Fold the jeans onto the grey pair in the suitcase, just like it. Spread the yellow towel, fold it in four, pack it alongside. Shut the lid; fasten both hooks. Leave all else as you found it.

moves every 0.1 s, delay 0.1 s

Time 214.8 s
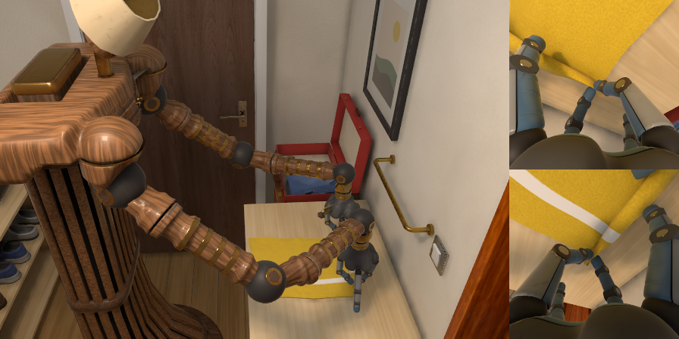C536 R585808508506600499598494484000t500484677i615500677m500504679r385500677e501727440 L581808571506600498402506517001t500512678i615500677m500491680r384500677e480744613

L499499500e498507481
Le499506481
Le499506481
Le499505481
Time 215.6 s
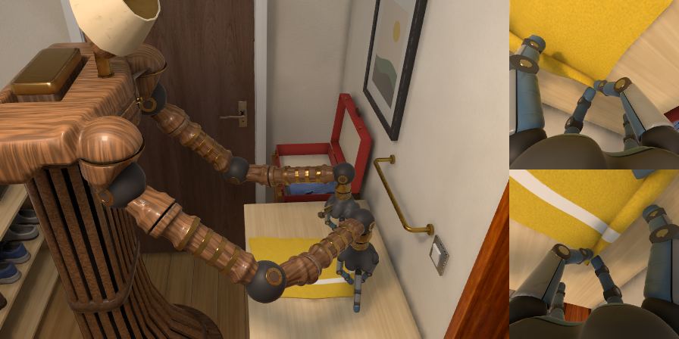C536 R585808508506600499598494484000t500484677i615500677m500504679r385500677e501727440 L581808571506600498402507517001t500512678i615500677m500491680r384500677e476752598

R498498500 L498498500e500501485
R495494500500500498500 L495495500501500499500e497503492
R491489500500500497500 L491490500500499498500
R487484500500500497500e497499488 L486484500500499496500
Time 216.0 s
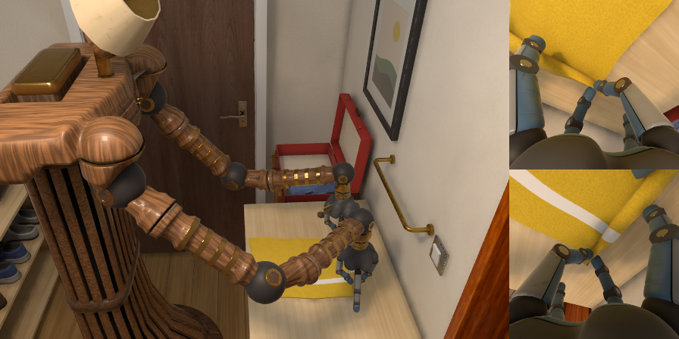C536 R584807508507600499598493484000t500484677i615500677m500504679r385500677e501727439 L580807571507600499402507517001t500512678i615500677m500491680r384500677e474754592

R484481500500500497500e496498487 L484481500500500496500
R483480500499501496500e495500488 L483482500499500496500
R482482500499501496500 L483482500499500496500
R482483501499500496500 L482483500499500496500
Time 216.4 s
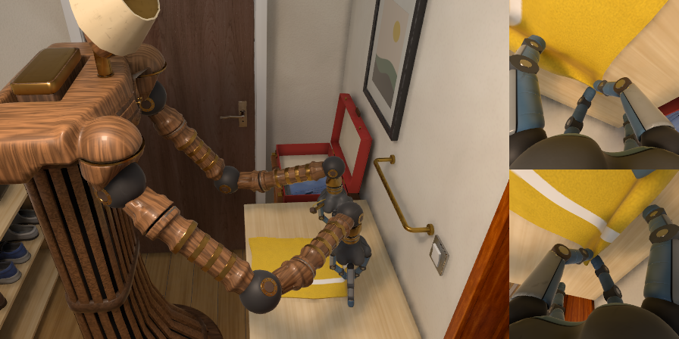C536 R578799508513599498598487483000t500484677i615500677m500504679r385500677e498728432 L574799570513599498402513516001t500512678i615500677m500491680r384500677e467759593

R482482500499500496500 L482482500499500496500
R481483500499500497500 L481483500500500497500
R481483500499500497500 L481483500500500497500
R481483500499500496500e496499491 L481484500499500496500
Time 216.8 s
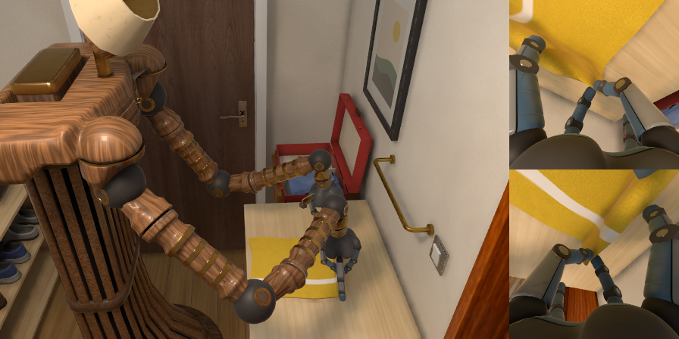C536 R570792508520598497597480483000t500484677i615500677m500504679r385500677e494730426 L567792570520598497403520516001t500512678i615500677m500491680r384500677e459764593

R481483500499500496500 L481484500499500496500
R481483500499500496500 L481483500499500496500
R481483501499500496500 L481484500500500496500
R481483500499500497500 L481484501500500497500
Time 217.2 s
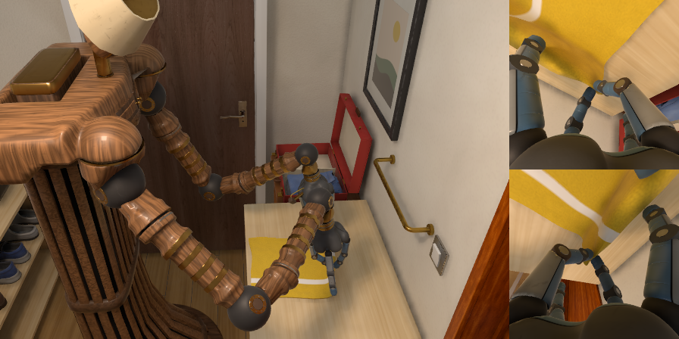C536 R562784507526596496595473484000t500485677i615500677m500504679r385500677e491730422 L559784570526596495405527516001t500511678i615500677m500491680r384500677e451768592

R480484501499500497500 L480485501499500497500
R479486501499500496500e497499494 L479486501499500496500
R478488500499500496500e496500493 L478488500499500496500
R476491500499500495500e494503494 L476491500499500495500
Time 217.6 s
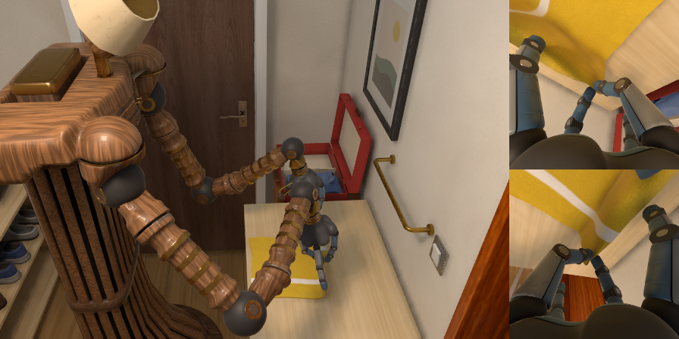C536 R554777508532595495593468484000t500485676i615500677m500504679r385500677e488731418 L550778570532594494407533515001t500511678i615500677m500491680r384500677e444771592

R475495501499500495500e493505495 L476495500500500495500
R475500500499500496500e492506496 L475501500500500495500
R476505500499500496500e490508496 L476506500499500495500
R477509501499500495500e489509497 L477509500499500496500
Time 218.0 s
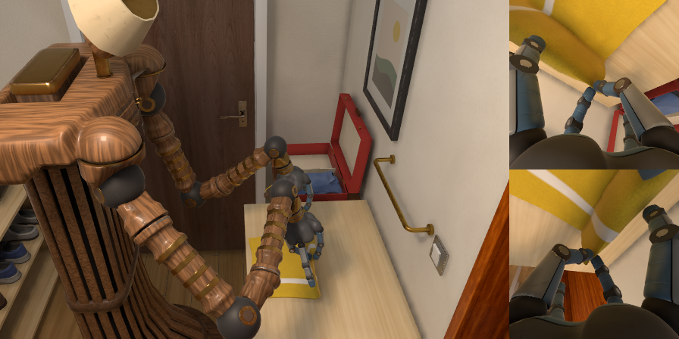C536 R544775507539592494591461485000t500485676i615500677m500504679r385500677e484733415 L540775570540591493410540515001t500511678i615500677m500491680r384500677e432775590

R478512501499500495500e489508497 L478511501499500496500
R479513500499500496500e489507497 L478514500500500496500
R479514500499500497500e489508497 L479515500500500496500
R479515500499500496500e490507497 L480515500499500496500
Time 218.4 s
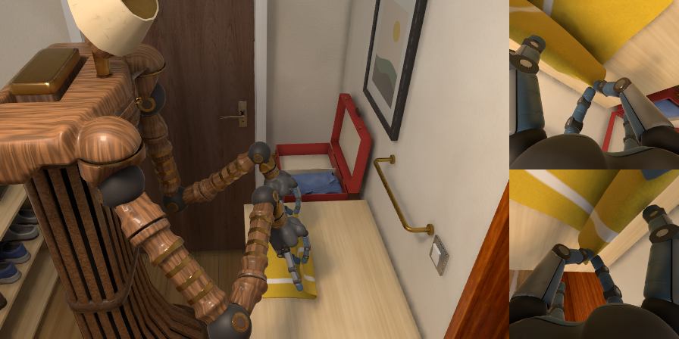C536 R534780507546589493587454485000t500485676i615500677m500504679r385500677e479737413 L531780570546589492413546515001t500511678i615500677m500491680r384500677e414778586

R480515501499500496500 L480515500499500496500
R480515500499500496500 L480516501500499496500
R480515500499500496500 L480516501500499496500
R480515500499500497500 L480515500499500496500
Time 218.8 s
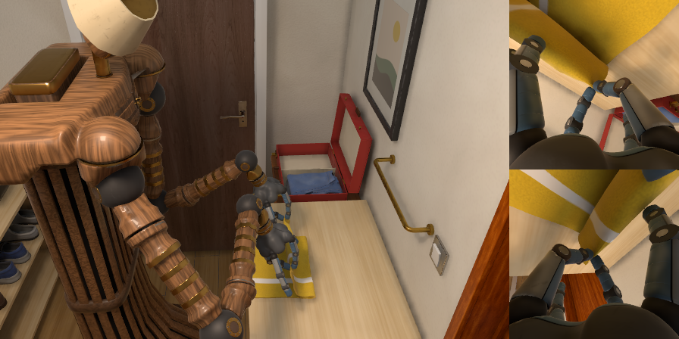C536 R526787507551586492584448486000t500485676i615500677m500504679r385500677e474740411 L523787570551586491415551514001t500511677i615500677m500491680r384500677e396778582

R480515500499501497500 L479515500499500496500
R479515500499500497500e495503499 L480515500500500496500
R479515500499500497500e496502498 L480515500500500497500e464491497
R481515500500500497500 L480516500499500497500e465490498
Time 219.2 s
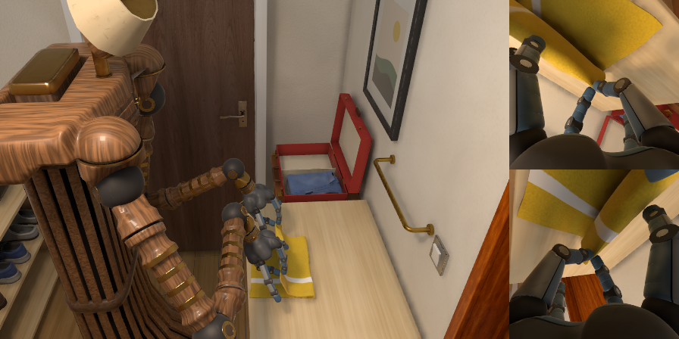C536 R517794507556583491581444486000t500485676i615500677m500504679r385500677e470743410 L514794570555583491418556514001t500511677i615500677m500490680r384500677e379776579

R481515501500500498500 L480516500499500497500
R481515500499500498500 L480516501500500497500
R481516500499500497500 L481516500500500497500
R481517500499500497500 L481517500499500497500
